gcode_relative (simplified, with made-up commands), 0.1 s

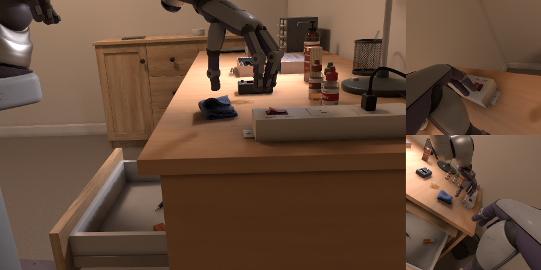R 486 177 945, 8 11 -99, 62 77 14, 106, tips 16 -12 136, 28 115 137, 6 116 138, -18 116 134. L 646 493 826, 11 -6 -99, -95 -31 -8, 80, tips 16 -3 137, 27 -100 138, 6 -100 138, -16 -100 134. Camera 1140 126 942, -81 48 -32, 52 85 -5

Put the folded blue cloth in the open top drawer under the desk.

T2 G91 G1 X-1.7 Y1.3 Z0.8 A-0.5 B-0.1 C3.6 S86.8
T2 M100 (thumb) 0.0 1.8 0.0
T2 M100 (index) 0.2 -2.3 0.0
T2 M100 (middle) 0.0 -2.2 0.0
T2 M100 (ring) -0.2 -1.9 0.0
